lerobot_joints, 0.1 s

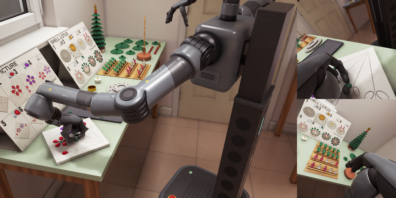R joints 69 131 -55 130 -71 56 -155, 418 -299 1096, 0 1 -100, 100 0 0, 96, tips 17 -13 122, 29 106 123, 6 107 125, -18 107 121. L joints 14 69 -14 76 108 -97 -95, 425 484 780, -14 -1 -99, 6 100 -2, 0, tips 17 -34 107, 25 -56 109, 6 -44 70, -13 -40 63. Torso joints 601. Camera -252 1021 1455, 46 -73 -50, -83 -55 3
{"right_j1.pos": 68.8, "right_j2.pos": 131.3, "right_j3.pos": -55.1, "right_j4.pos": 129.7, "right_j5.pos": -71.3, "right_j6.pos": 56.0, "right_j7.pos": -155.5, "right_grip.pos": 100, "right_thumb_x.pos": 16.8, "right_thumb_y.pos": -12.7, "right_thumb_z.pos": 121.9, "right_index_x.pos": 29.1, "right_index_y.pos": 106.0, "right_index_z.pos": 123.5, "right_middle_x.pos": 5.6, "right_middle_y.pos": 107.0, "right_middle_z.pos": 124.6, "right_ring_x.pos": -18.0, "right_ring_y.pos": 106.8, "right_ring_z.pos": 121.1, "left_j1.pos": 13.6, "left_j2.pos": 69.0, "left_j3.pos": -14.3, "left_j4.pos": 75.8, "left_j5.pos": 107.6, "left_j6.pos": -96.8, "left_j7.pos": -94.6, "left_grip.pos": 0, "left_thumb_x.pos": 17.2, "left_thumb_y.pos": -33.8, "left_thumb_z.pos": 107.4, "left_index_x.pos": 24.7, "left_index_y.pos": -55.7, "left_index_z.pos": 108.7, "left_middle_x.pos": 5.6, "left_middle_y.pos": -43.8, "left_middle_z.pos": 70.3, "left_ring_x.pos": -13.2, "left_ring_y.pos": -40.4, "left_ring_z.pos": 63.1, "t1.pos": 601.4}

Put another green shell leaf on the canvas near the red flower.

{"right_j1.pos": 68.8, "right_j2.pos": 131.2, "right_j3.pos": -55.0, "right_j4.pos": 129.6, "right_j5.pos": -71.4, "right_j6.pos": 56.1, "right_j7.pos": -155.4, "right_grip.pos": 100, "right_thumb_x.pos": 16.8, "right_thumb_y.pos": -12.7, "right_thumb_z.pos": 121.9, "right_index_x.pos": 29.1, "right_index_y.pos": 105.9, "right_index_z.pos": 123.5, "right_middle_x.pos": 5.6, "right_middle_y.pos": 107.0, "right_middle_z.pos": 124.6, "right_ring_x.pos": -18.0, "right_ring_y.pos": 106.8, "right_ring_z.pos": 121.1, "left_j1.pos": 13.8, "left_j2.pos": 68.6, "left_j3.pos": -14.6, "left_j4.pos": 75.3, "left_j5.pos": 107.2, "left_j6.pos": -96.6, "left_j7.pos": -94.9, "left_grip.pos": 0, "left_thumb_x.pos": 17.4, "left_thumb_y.pos": -35.5, "left_thumb_z.pos": 106.8, "left_index_x.pos": 24.8, "left_index_y.pos": -54.8, "left_index_z.pos": 108.0, "left_middle_x.pos": 5.6, "left_middle_y.pos": -43.8, "left_middle_z.pos": 70.2, "left_ring_x.pos": -13.1, "left_ring_y.pos": -40.4, "left_ring_z.pos": 63.6, "t1.pos": 601.4}
